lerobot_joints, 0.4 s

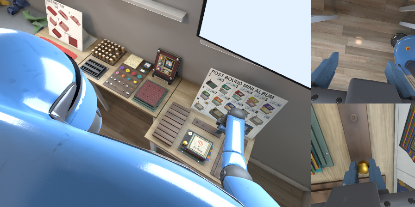R joints -10 20 59 0 -79 -83, 541 -134 47, 1 0 -100, 100 5 1, 24. L joints 70 27 76 0 -103 -70, 258 698 200, 0 0 -100, 0 -100 0, 94. Torso joints 831. Base. Camera 86 35 938, 40 25 -88, 54 -84 0
{"right_j1.pos": -10.0, "right_j2.pos": 20.4, "right_j3.pos": 58.6, "right_j4.pos": -0.1, "right_j5.pos": -78.6, "right_j6.pos": -82.7, "right_grip.pos": 25, "left_j1.pos": 69.8, "left_j2.pos": 26.8, "left_j3.pos": 76.3, "left_j4.pos": 0.0, "left_j5.pos": -103.1, "left_j6.pos": -69.8, "left_grip.pos": 100, "t1.pos": 830.9, "forward.pos": 0.0, "left.pos": 0.0, "turn_left.pos": 0.0}

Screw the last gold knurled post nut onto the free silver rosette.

{"right_j1.pos": -14.7, "right_j2.pos": 14.7, "right_j3.pos": 76.2, "right_j4.pos": 0.1, "right_j5.pos": -90.8, "right_j6.pos": -93.0, "right_grip.pos": 0, "left_j1.pos": 69.7, "left_j2.pos": 26.8, "left_j3.pos": 76.3, "left_j4.pos": 0.0, "left_j5.pos": -103.1, "left_j6.pos": -69.7, "left_grip.pos": 100, "t1.pos": 830.8, "forward.pos": 0.1, "left.pos": 0.0, "turn_left.pos": 0.0}
